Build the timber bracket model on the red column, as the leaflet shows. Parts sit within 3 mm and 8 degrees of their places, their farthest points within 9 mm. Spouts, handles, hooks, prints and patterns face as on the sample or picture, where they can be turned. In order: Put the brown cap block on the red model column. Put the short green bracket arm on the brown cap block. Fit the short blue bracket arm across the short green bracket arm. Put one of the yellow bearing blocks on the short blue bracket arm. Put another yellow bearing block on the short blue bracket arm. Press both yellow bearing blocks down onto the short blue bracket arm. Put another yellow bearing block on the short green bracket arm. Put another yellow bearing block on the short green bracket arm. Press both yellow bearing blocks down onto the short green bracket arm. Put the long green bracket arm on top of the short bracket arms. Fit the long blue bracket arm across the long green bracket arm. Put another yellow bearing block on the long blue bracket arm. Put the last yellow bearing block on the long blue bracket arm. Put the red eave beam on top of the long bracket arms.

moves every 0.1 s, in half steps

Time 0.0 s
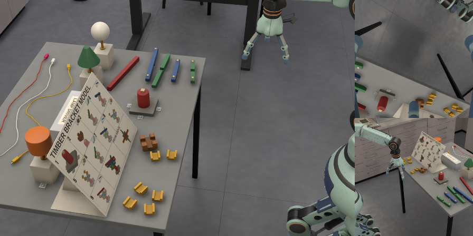C542 R573732587500600499482500402142t500418647i571541647m429541647e624647521

Rt500501500i499500500m501500500
R500494500t500512500i490494500m510494500
R500486500
R500476500t500511499i491495499m509495499
R500464500t500507499i491495499m509495499
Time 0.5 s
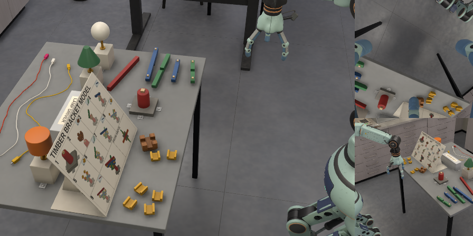C542 R573729587500600499482500402122t500431647i560534647m440534647e625647521

R500464500t500506500i490495500m510495500
R500476500t500505500i490494500m510494500
R500486500t500506500i489494500m511494500
Rt500507500i490494500m510494500
Rt500508500i496497500m504497500
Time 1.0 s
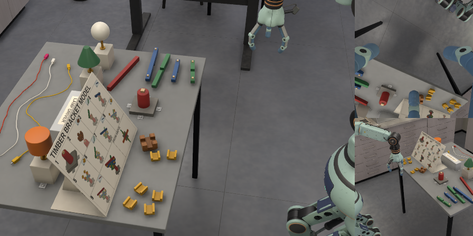C542 R573724587500600500482500402092t500441646i544526647m456526647e626647520

Rt500508500i496497500m504497500
Rt500508500
Rt500498500i497498500m503498500
Rt500508500i485491498m515491498 B501499501
Rt500504500i495497500m505497500 B502497504
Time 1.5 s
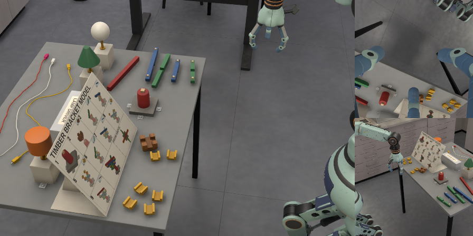C542 R572724587500600500482500402072t500450647i536520646m464520646e625647520

Rt500516498i485492497m515492497 B505494508
Rt500501500i507505501m493505501 B508490512
Rt500498500i508505501m492505501 B510486516
B513483520
B515481524
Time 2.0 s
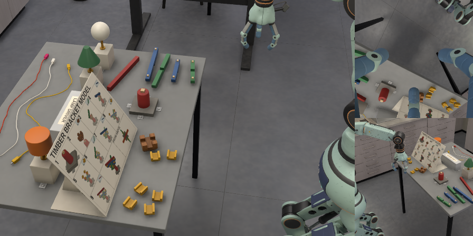C542 R564724591500600500488500401078t500453646i540523647m460523647e621647526

B518478527
B520475531
B522472534
B524470538
B526468540
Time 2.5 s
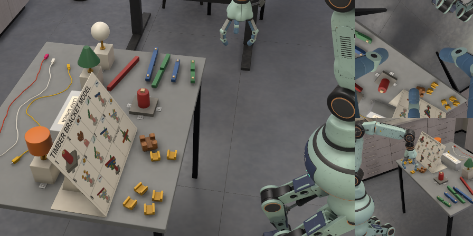C542 R545724597501600500500500400079t500452646i541524647m459524647e611647539

B527467542
B528465543
B530464545
B530463545
B530463546
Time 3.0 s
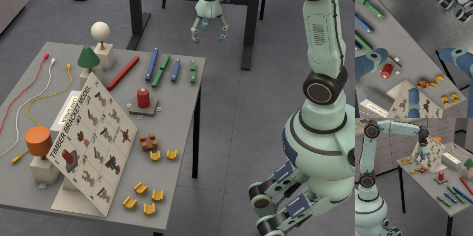C542 R518724601501600500517500401079t500452646i541524647m459524647e593647555

B531462548
B532462548
B531463547
B530463546
B529464544
